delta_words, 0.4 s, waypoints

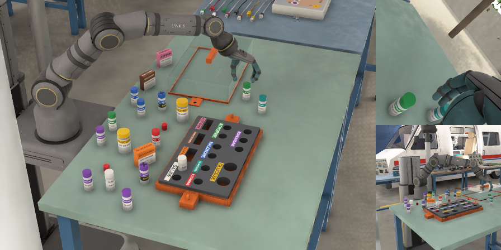R 169 1021 1700, 0 100 0, 100 0 -2, 41, tips 13 13 105, 18 66 106, 4 66 105. Camera 1120, 0 58 82, 100 1 0

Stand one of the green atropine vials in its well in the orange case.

R right 16 down 16 away 31 ccw 1 open 1t500500500i500500500m500500500
